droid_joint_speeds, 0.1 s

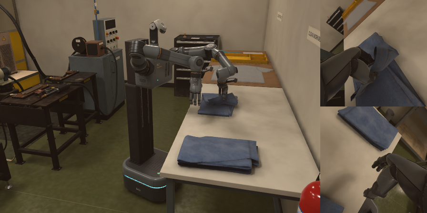R joints 123 77 -115 120 105 -78 125, 523 -207 1005, -15 39 -91, 33 -85 -42, 73, tips 17 2 123, 28 91 125, 6 91 125, -17 91 121. L joints 94 42 -94 73 -87 104 -25, 561 124 905, 4 -10 -99, 32 -94 11, 9, tips 17 -36 122, 25 -62 123, 6 -63 124, -14 -60 122. Torso joints 591. Base. Camera 1234 -1625 1590, -53 76 -37, 82 57 -2

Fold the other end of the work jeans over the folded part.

[-0.01, 0.00, 0.00, -0.01, 0.00, 0.00, -0.01, 0.25, 0.000, 0.000, 0.000, 0.000, 0.000, 0.000, 0.000, 0.000, 0.000, 0.000, 0.000, 0.000, -0.01, -0.14, -0.02, -0.14, 0.00, 0.04, -0.01, 1.00, 0.000, 0.000, 0.000, 0.000, 0.000, 0.000, 0.000, 0.000, 0.000, 0.000, 0.000, 0.000, 0.000, 0.000, 0.000, 0.00]
